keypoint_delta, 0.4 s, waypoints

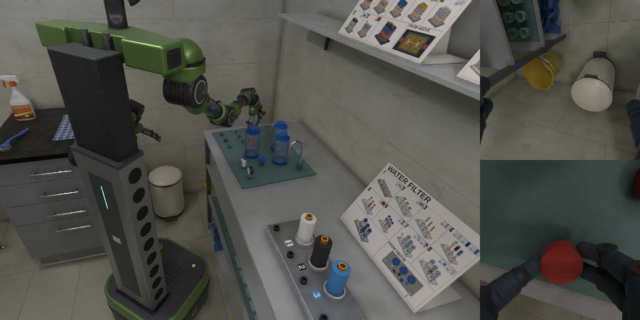R 118 841 1628, 0 100 0, -69 0 -72, 30, tips 0 -24 145, 12 24 146, -12 23 146. L -487 846 1400, 34 90 27, -92 37 -7, 126, tips 0 75 145, 12 -74 147, -12 -74 147. Base. Camera 883, 2 56 83, 100 -4 0

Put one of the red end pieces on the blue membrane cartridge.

R526395422493501486506501517t500514495i500488496m500489497 L500500500500500500500500500 B500500500
